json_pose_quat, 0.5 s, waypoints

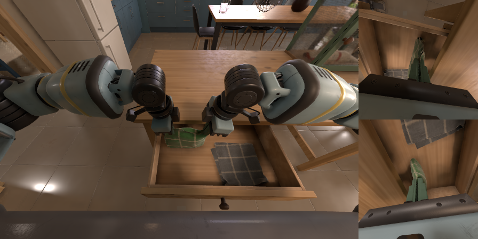R 455 -97 829, 10 18 -98, -100 2 -9, 3. L 459 29 825, 8 -17 -98, 100 -3 9, 3. Base. Head 0 52. Camera 222 0 1191, 62 0 -79, 0 -100 0
{"right": {"position": [0.455, -0.097, 0.829], "rotation": [0.096, -0.698, 0.709, 0.029], "gripper": 0.003}, "left": {"position": [0.459, 0.029, 0.825], "rotation": [0.091, 0.716, 0.692, -0.030], "gripper": 0.003}, "base": [0.000, 0.000, 0.000], "head": [0.001, 0.907]}

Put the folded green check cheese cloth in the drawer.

{"right": {"position": [0.368, -0.100, 0.759], "rotation": [0.083, -0.699, 0.709, 0.043], "gripper": 0.001}, "left": {"position": [0.373, 0.028, 0.755], "rotation": [0.075, 0.715, 0.694, -0.040], "gripper": 0.000}}
